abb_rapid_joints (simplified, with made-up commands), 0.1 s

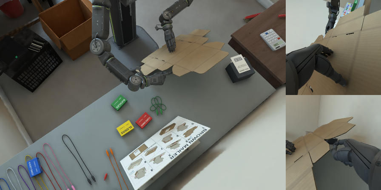R joints 52 40 -45 62 128 -64 -45, 600 -182 861, -14 70 -70, 68 58 45, 0, tips 27 66 79, 24 92 102, 5 34 53, -8 31 50, -18 31 46. L joints 36 37 -79 125 -28 -60 50, 457 11 792, 69 -2 -73, -55 64 -54, 81, tips 13 11 103, 18 -89 104, 3 -90 105, -10 -90 102, -24 -88 85. Torso joints 623. Base. Camera 926 -597 1939, -26 21 -94, 60 80 1
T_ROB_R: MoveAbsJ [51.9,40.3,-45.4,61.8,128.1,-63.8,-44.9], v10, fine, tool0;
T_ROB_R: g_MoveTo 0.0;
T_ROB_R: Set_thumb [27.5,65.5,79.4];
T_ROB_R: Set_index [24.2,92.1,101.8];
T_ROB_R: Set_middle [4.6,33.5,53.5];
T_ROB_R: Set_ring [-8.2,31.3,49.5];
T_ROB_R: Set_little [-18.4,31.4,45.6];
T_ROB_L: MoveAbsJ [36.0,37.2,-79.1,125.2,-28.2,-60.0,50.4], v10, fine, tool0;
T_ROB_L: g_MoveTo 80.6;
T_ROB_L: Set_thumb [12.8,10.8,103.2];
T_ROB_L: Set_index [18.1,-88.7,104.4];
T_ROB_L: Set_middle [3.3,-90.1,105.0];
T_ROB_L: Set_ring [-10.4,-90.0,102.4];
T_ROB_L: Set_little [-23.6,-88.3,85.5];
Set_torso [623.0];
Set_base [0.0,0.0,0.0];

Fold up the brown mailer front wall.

T_ROB_R: MoveAbsJ [52.8,34.6,-47.0,60.5,131.1,-64.7,-40.5], v300, fine, tool0;
T_ROB_R: Set_thumb [27.7,65.5,80.1];
T_ROB_R: Set_index [24.3,92.0,101.4];
T_ROB_R: Set_middle [4.6,33.5,54.1];
T_ROB_R: Set_ring [-8.2,31.4,49.5];
T_ROB_R: Set_little [-18.3,31.4,45.5];
T_ROB_L: MoveAbsJ [35.9,37.2,-79.0,124.3,-28.5,-59.1,51.1], v40, fine, tool0;
T_ROB_L: g_MoveTo 72.4;
T_ROB_L: Set_thumb [15.7,4.9,105.1];
T_ROB_L: Set_index [18.1,-88.8,104.6];
T_ROB_L: Set_middle [3.8,-87.9,105.6];
Set_base [0.1,0.0,0.0];
